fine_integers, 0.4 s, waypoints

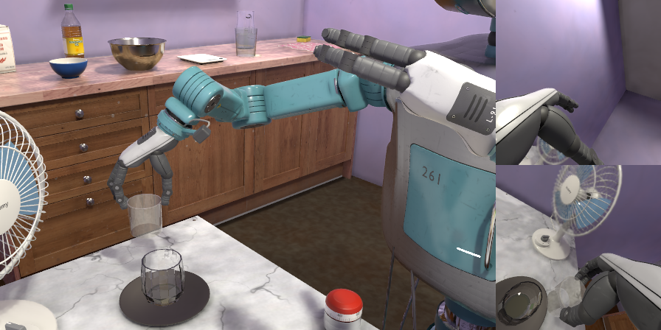R 584 -323 178, 0 0 -100, 92 -38 0, 56, tips 15 11 124, 21 83 125, 4 82 125. L 472 98 484, -4 -100 9, -94 1 -34, 96, tips 15 12 123, 21 -106 124, 4 -106 125. Camera 828 447 561, -48 -80 -37, -86 51 1
58379,-32275,17792,-26119,-17415,-68,5637,1501,1099,12428,2143,8257,12532,380,8216,12496,47245,9763,48401,9373,-13927,14841,9600,1512,1192,12311,2123,-10561,12426,407,-10614,12531

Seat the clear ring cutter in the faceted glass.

58179,-26163,16826,-25956,-17564,-12,4224,1531,2223,12336,2114,7546,12501,397,7696,12410,47245,9783,48417,9372,-13927,14843,9600,1512,1192,12312,2123,-10560,12426,407,-10613,12531
